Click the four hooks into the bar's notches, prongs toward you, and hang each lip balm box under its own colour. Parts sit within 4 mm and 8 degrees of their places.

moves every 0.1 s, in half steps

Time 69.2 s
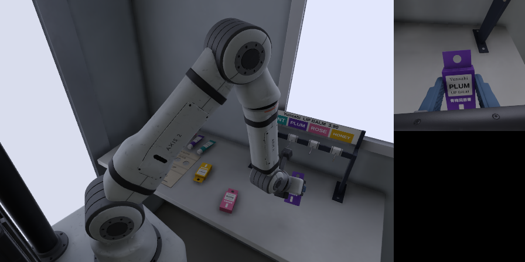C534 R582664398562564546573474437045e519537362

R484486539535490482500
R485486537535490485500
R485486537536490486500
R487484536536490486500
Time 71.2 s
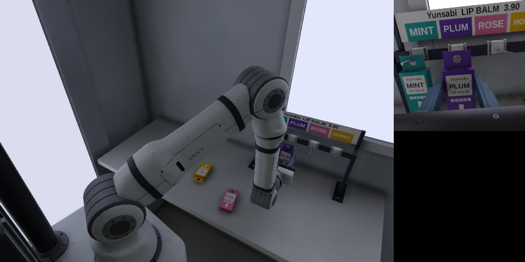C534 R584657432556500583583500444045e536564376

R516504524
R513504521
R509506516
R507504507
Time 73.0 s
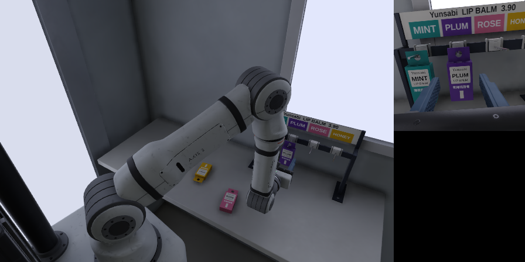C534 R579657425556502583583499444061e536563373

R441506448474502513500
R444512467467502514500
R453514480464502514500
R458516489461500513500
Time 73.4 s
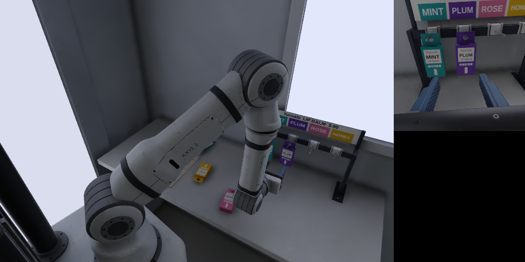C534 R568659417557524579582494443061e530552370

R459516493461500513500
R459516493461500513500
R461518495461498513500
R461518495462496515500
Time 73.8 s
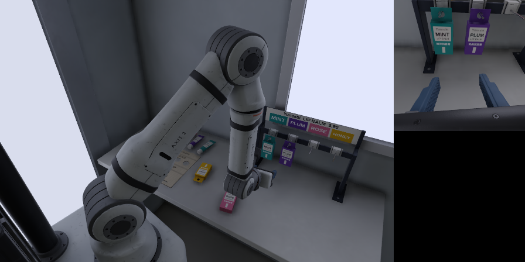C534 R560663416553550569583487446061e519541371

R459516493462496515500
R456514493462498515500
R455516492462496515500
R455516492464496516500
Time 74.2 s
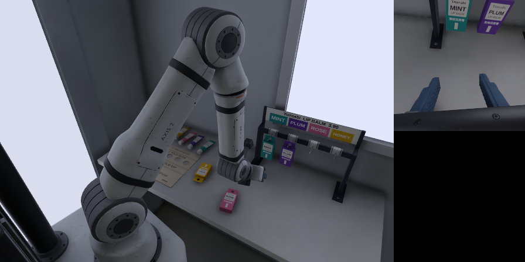C534 R551666415545571554586482452061e508533373

R455516492465496518500
R454516493466496519500
R455520492465496521500
R458524492466498522500
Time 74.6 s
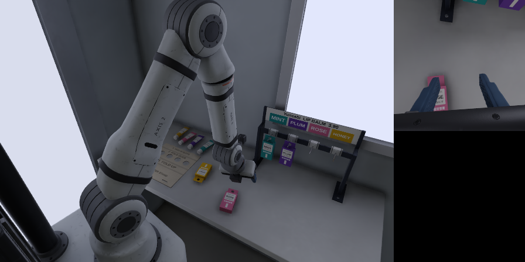C534 R541669413533587535589483459061e501529375

R458528492468498524500
R461532492469498525500
R465538491470500527500
R469546493473502527500
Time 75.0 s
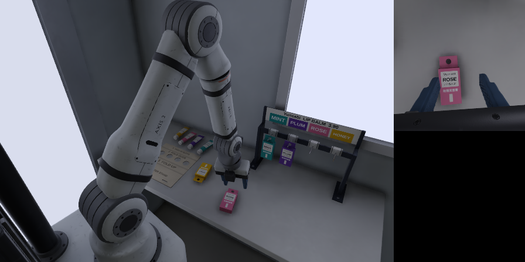C534 R533676412516598515592490462061e500531381

R473552494474504525500
R482550495480504520500
R490542495488504513500
R496526496494502508500
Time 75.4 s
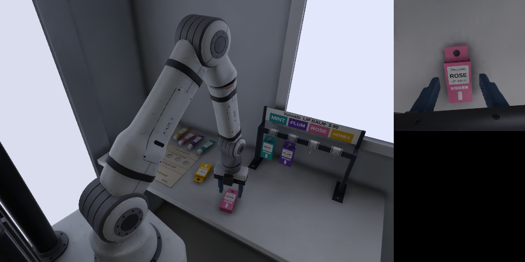C534 R529686411502600501592499461061e505539388

hold
R500500500
hold
hold
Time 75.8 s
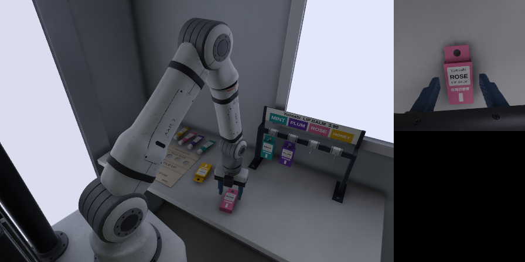C534 R529687411500600500592500460061e506541389

hold
R503514503
R503526506
R501532504
R499528501
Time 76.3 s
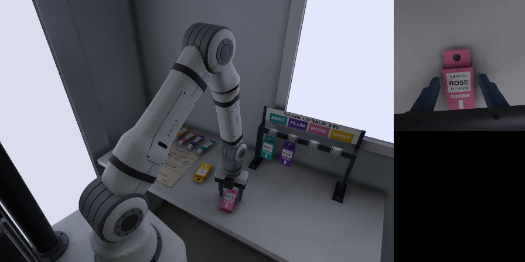C534 R529692412500600500592500460061e508544391

R499516499
R500506500
hold
R500500500500500500481
hold
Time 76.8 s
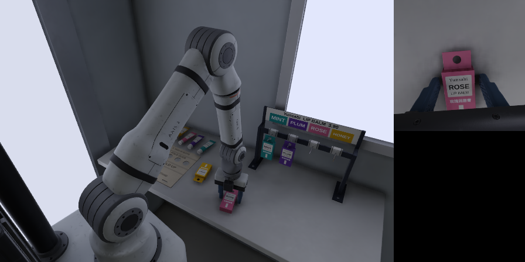C534 R529694412500600500592500460061e509546393

hold
hold
hold
hold
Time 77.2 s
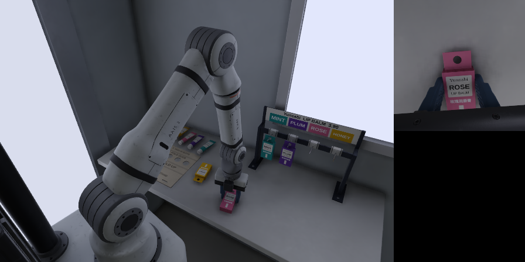C534 R529694412500600500592500460045e509546393

hold
hold
R500476500503500497500
R503452500507498493500
R506426500512496487500
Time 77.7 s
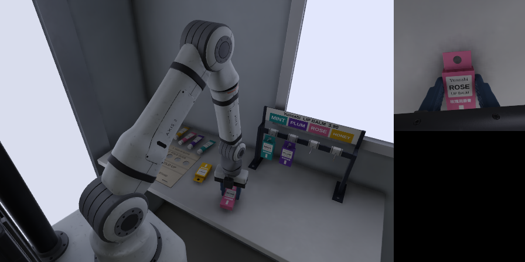C534 R530688412503600503592498461045e507542390

R514414501515496481500
R527418503520498477500
R540434499524500476500
R548454497528502475500
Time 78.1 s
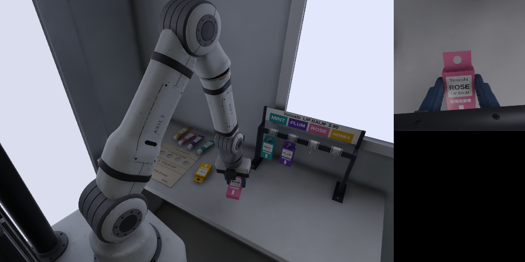C534 R536672412520596518591488461045e499530379

R554466497530502476500
R557474498531504478500
R560480498531506478500
R561486496532506479500
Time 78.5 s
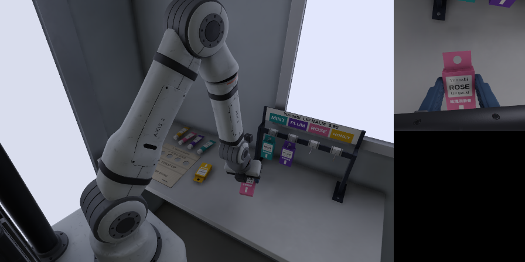C534 R548667411536586537588483455045e502528372

R560488495532506482500
R560488495534506483500
R558486496534506483500
R557486498535506485500
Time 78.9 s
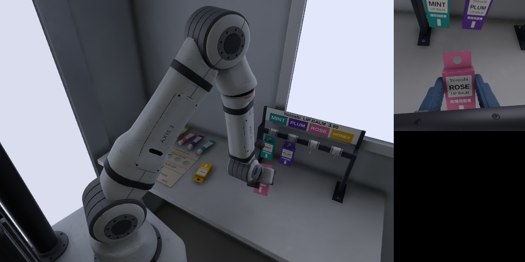C534 R560665410547570554584484448045e511532368

R555486496535504485500
R554486495535504485500
R553484493536504484500
R551484494538502485500
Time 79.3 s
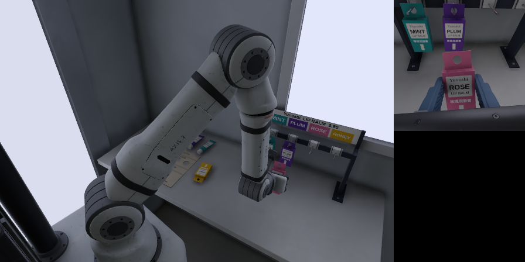C534 R571662408555549568581489442045e522540364

R551486494536500486500
R550486496536500486500
R547484496535500485500
R547484498535498485500
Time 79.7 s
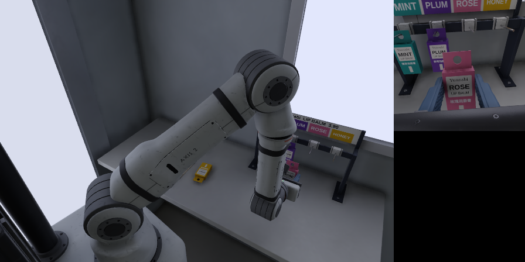C534 R581659407558525577580496441045e533550359

R551484503535496485500
R554488516532496485500
R555488529528496486500
R546492537518496490500
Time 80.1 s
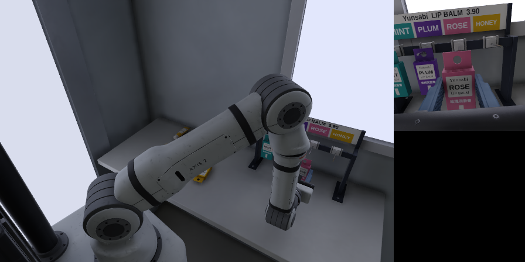C534 R592656411557502582582500443045e541562359

R533496534
R517498519501500499500
hold
R500500500
hold
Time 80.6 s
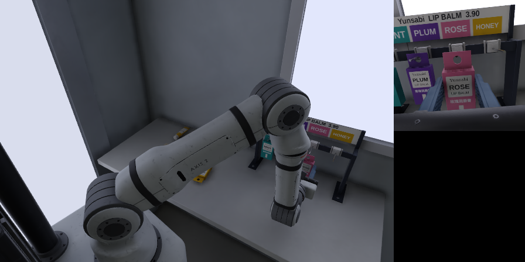C534 R596656415557500582582500443045e542565361

R500500503
R505498512
R512498519
R516500526
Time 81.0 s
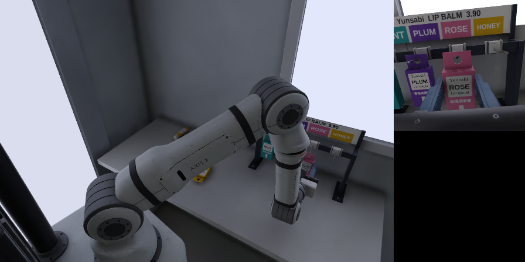C534 R597656417557500583583500443045e541565363

R518502527
R520504528
R518504527
R514504522
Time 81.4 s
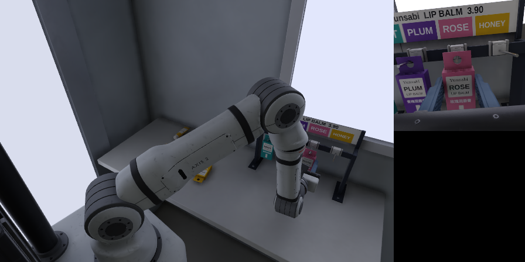C534 R601657423556500583583500444045e541567366

R512506516
hold
R501502504
hold
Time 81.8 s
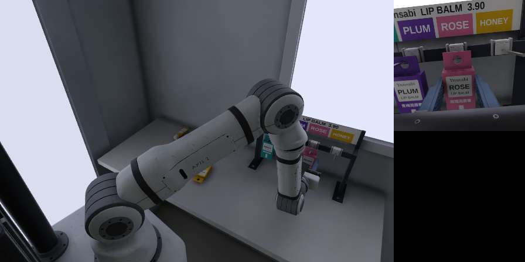C534 R602657425557500582582500443045e541569368

hold
R499500499500500500513
hold
hold
hold
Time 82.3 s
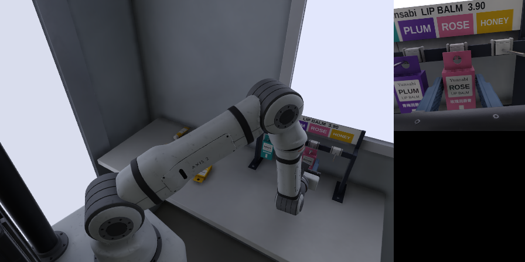C534 R602657425557500582582500443054e541569368

hold
hold
hold
hold
R490498482
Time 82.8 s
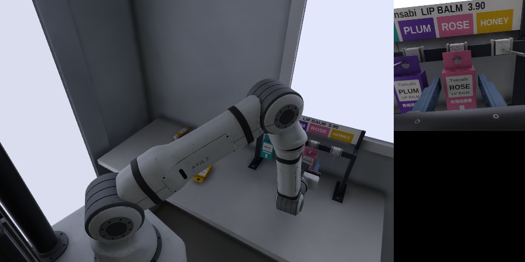C534 R602658425557500582582500443058e541569368

R476496465500500500503
R461494441
R449494431496498498500
R438496440485498495500
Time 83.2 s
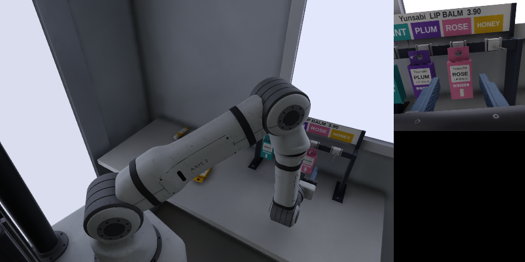C534 R593657413556501583583498444061e542565361

R434500459474500491500
R440506484465498488500
R450508501464496487500
R458510513463494485500
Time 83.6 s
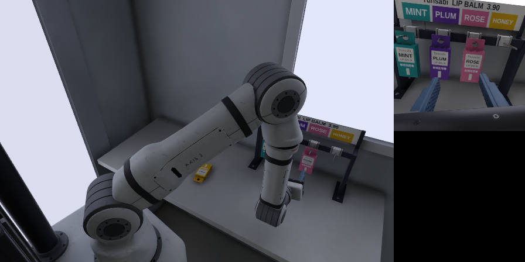C534 R582658410556516581582478448061e537557359

R461508519463492485500
R462508521464490487500
R464508516465490485500
R464510516465488485500
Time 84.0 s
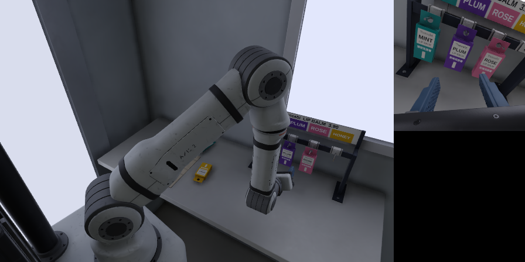C534 R574660414553531579582457461061e531550363

R462508518465486485500
R464508519465486485500
R462508518467484484500
R462508518468482485500
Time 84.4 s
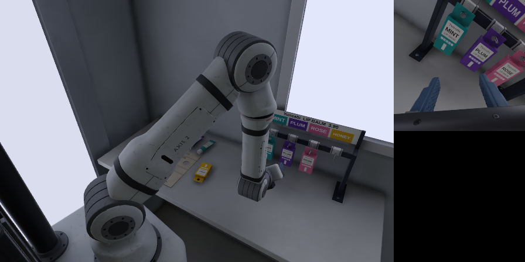C534 R566662418549544575579442483061e524544368

R464508516468482485500
R465506518470482484500
R462506518470480484500
R464506516470478484500
